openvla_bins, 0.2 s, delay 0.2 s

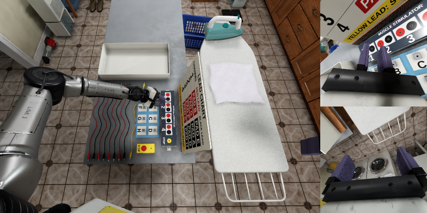R 416 116 354, 0 36 93, 96 28 -11, 94. L 7 -34 787, 77 17 61, -45 83 33, 21. Head 17 69. Camera 849, 0 -36 -93

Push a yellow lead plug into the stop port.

128 128 128 128 128 128 255 104 107 147 95 121 43 58 128 128
